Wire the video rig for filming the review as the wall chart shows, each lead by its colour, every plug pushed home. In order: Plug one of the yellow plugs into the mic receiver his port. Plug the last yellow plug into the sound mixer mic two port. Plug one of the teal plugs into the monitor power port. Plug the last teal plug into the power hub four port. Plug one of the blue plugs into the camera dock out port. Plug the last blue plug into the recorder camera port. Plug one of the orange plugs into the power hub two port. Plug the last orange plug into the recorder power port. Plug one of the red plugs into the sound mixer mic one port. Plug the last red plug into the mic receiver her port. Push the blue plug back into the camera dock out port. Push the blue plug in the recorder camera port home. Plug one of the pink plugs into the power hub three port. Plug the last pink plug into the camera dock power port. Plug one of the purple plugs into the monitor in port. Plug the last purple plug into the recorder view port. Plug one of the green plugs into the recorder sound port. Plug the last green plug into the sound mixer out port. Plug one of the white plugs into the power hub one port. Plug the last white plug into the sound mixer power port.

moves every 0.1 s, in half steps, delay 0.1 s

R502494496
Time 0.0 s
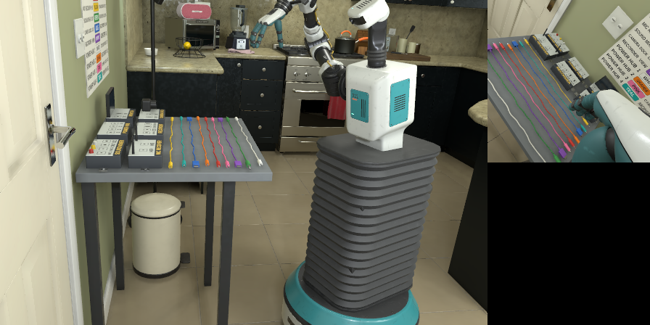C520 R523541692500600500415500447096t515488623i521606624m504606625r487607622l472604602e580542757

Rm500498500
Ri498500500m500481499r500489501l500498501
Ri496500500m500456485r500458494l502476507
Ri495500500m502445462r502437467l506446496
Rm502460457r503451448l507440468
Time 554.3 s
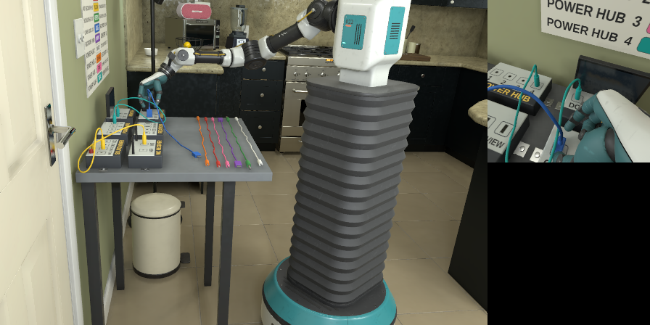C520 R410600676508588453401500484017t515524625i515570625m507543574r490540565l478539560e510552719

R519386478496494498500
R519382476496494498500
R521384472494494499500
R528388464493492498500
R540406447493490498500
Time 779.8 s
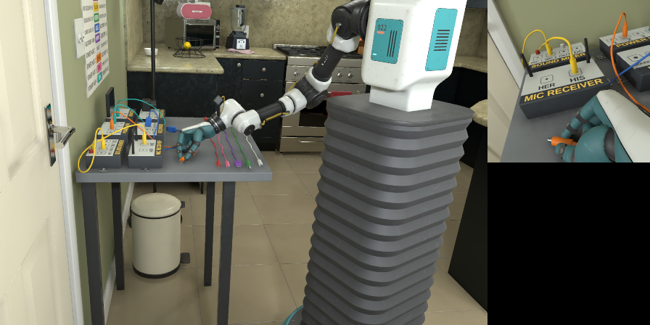C520 R457621584480568430404500527000t516536625i516557626m507544566r490542558l478541553e561575646

R503498490500490500500
R502498489502490499500
R500496490502492499500
R501496492500492500500
R503496490500492500500
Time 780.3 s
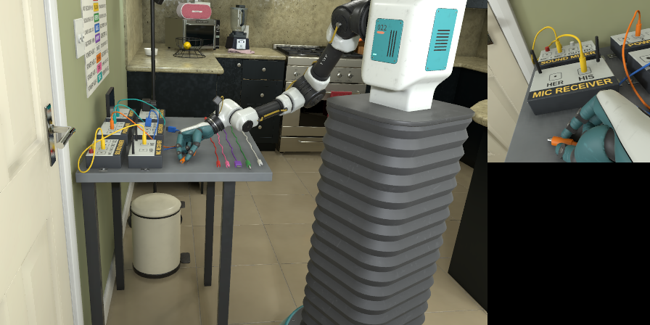C520 R457621582486568428402500520000t516536625i516557626m507544566r490542558l478541553e560574646

R503496490500490500500
R502496489500490500500
R501498492500492500500
R501498492500492500500
R502498493
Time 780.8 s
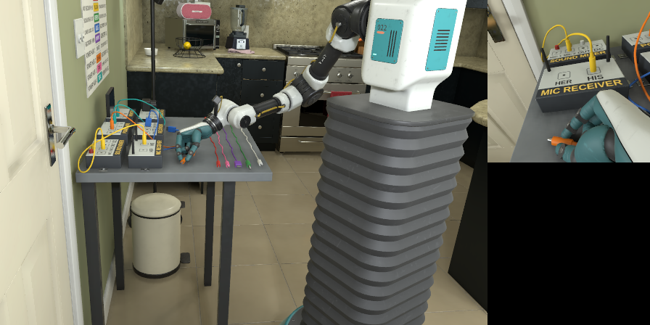C520 R457621579491568427401500512000t516536625i516557626m507544566r490542558l478541553e557573646

hold
hold
Rt500508498
hold
R502484499
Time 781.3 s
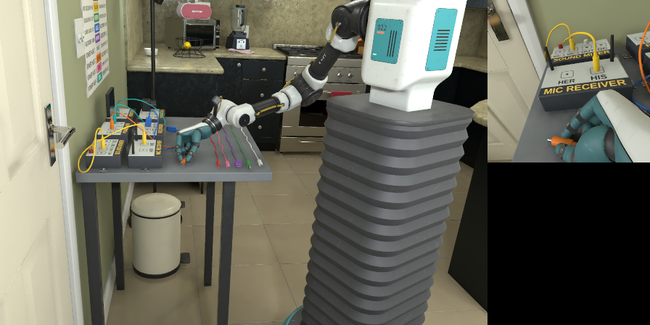C520 R458621579493568427401500510000t515535625i516557626m507544566r490542558l478541553e557573646

R500460500
R492434503501496504500
R484418509500488510500
R476428515498480514500t500509497
R472454519499478516500
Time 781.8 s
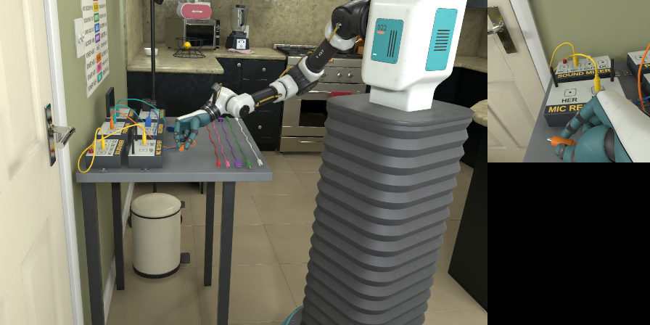C520 R456608580493568427400496505000t515535625i516557626m507544566r490542558l478541553e553565653

R470482520499480516500
R475492514498482514500
R482494509498488511500
Rt500510497i501490497
R502496499501498502500t500509498i501492498
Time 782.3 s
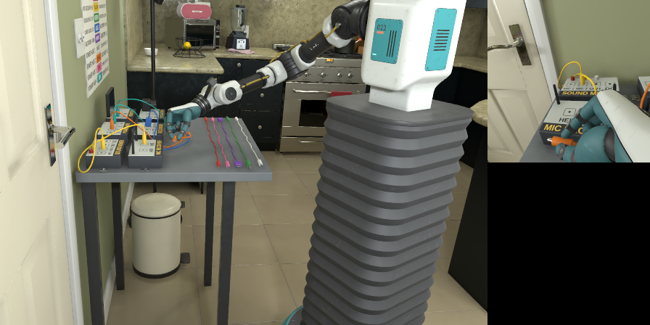C520 R449605584496566425402485491000t515535625i516557626m507544566r490542558l478541553e544554658

hold
hold
hold
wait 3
R505496496
hold
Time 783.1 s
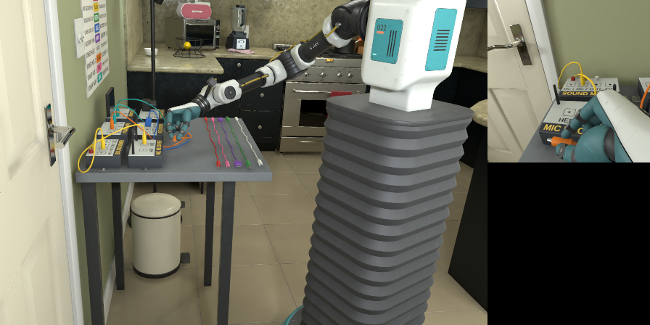C520 R449605585497566425402485491000t515536625i516557626m507544566r490542558l478541553e544553658

R503496498
hold
hold
B499501500
B497504500
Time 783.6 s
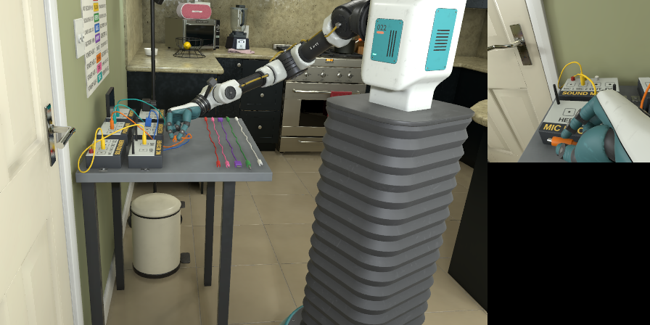C520 R449605585497566425402485491000t515536625i516557626m507544566r490542558l478541553e544553658

B497505500
hold
hold
hold
hold
